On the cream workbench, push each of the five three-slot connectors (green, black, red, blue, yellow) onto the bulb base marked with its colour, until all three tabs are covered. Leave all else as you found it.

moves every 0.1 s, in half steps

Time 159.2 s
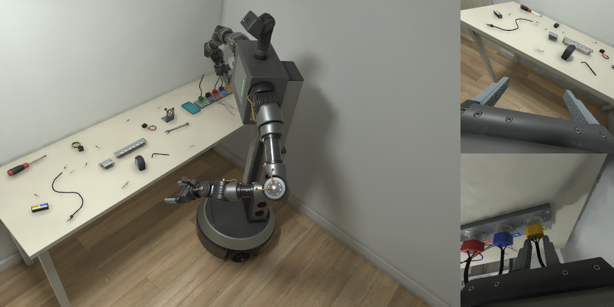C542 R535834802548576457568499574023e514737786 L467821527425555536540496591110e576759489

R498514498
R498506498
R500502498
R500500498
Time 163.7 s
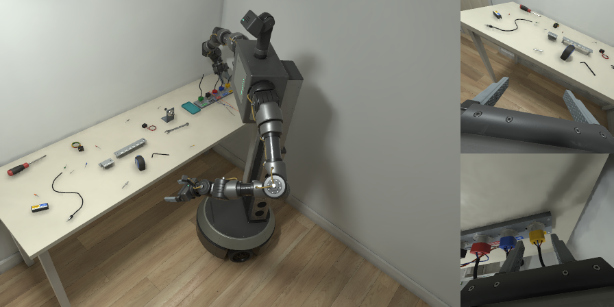C542 R531833806547578457567501574054e512738785 L467820528425555535541497591110e576759489

R488470520513502518500
R490470521518502525500
R487464518520500528500
R479456519522500524500
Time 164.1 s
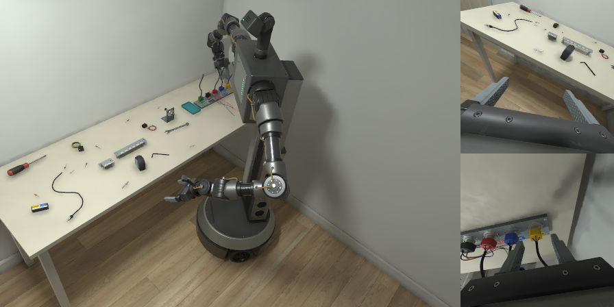C542 R529827810533588467567503574054e524717792 L467820528425555536541497591110e576759489

R468454519521500518500
R466468521516500513500
R468484519510500510500
R480492511505500507500
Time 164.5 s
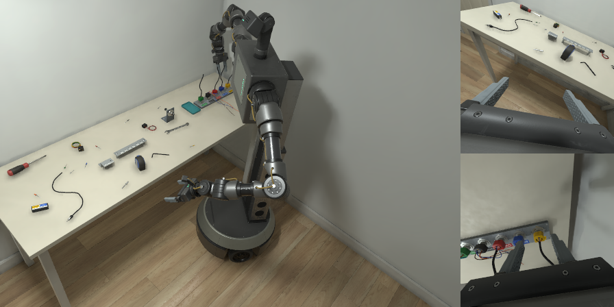C542 R522820814524595479567500575054e530706793 L467820528425555535540497591110e576759489

R491492505
R500494500
hold
hold
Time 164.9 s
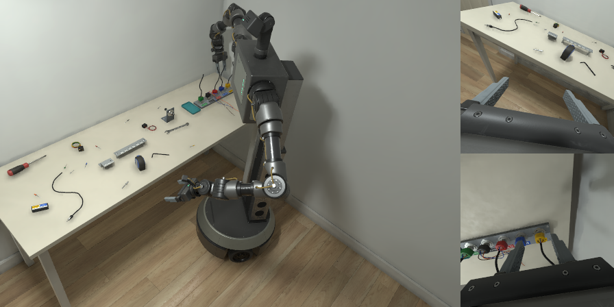C542 R521819815522595479567501575054e531705793 L467820528425555535541497591110e576759489

R500500500
hold
hold
hold
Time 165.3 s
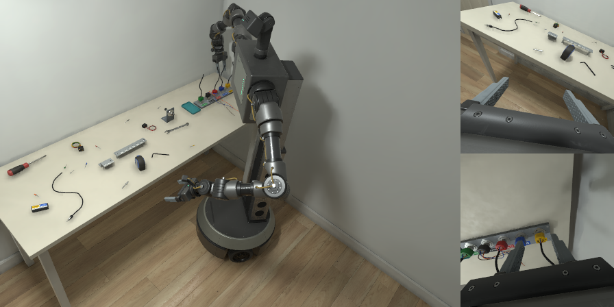C542 R521819815522595479567501575054e531705793 L467820528425555535541497591110e576759489

hold
hold
hold
hold
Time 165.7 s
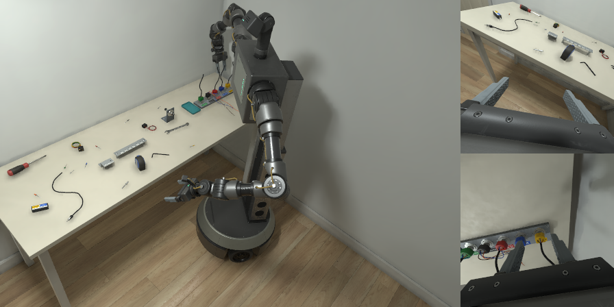C542 R521819815523595479567501575054e531705793 L467820528425555535541497591110e576759489

done
